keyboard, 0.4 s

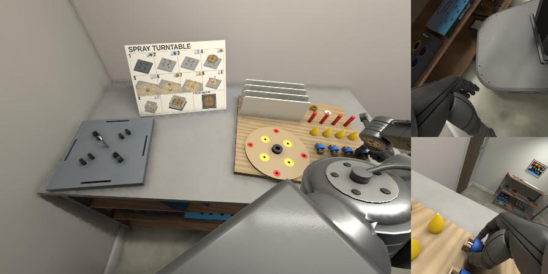R 591 513 329, 5 97 25, 99 0 -17, 13, tips 13 21 105, 13 56 105, 5 37 62, -8 33 55, -18 33 50. L -251 943 -162, -14 89 -44, -27 -46 -84, 81, tips 13 10 103, 18 -89 104, 3 -90 105, -11 -90 102, -24 -88 86. Base. Head -32 52. Camera 1375, 0 79 62, 100 0 0

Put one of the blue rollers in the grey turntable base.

R> r9 x13 thumb 1 8 -2 index 2 -9 -2 middle 0 0 -4 ring 0 0 -2 little 0 1 -3
